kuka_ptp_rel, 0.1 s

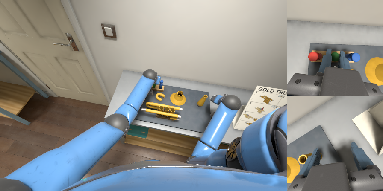R joints 44 -2 115 0 -78 0, 413 -532 129, 42 -40 -82, -69 -72 0, 80. L joints -36 40 50 -4 -55 7, 661 -182 107, 50 -28 -82, -49 -87 0, 21. Torso joints 719. Base. Camera 99 -12 831, 53 -9 -84, -16 -99 0

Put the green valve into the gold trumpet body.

L: PTP_REL {A1 -0.01, A2 -0.14, A3 1.16, A4 0.04, A5 -1.01, A6 -0.08}
L: GRIP(14.8)
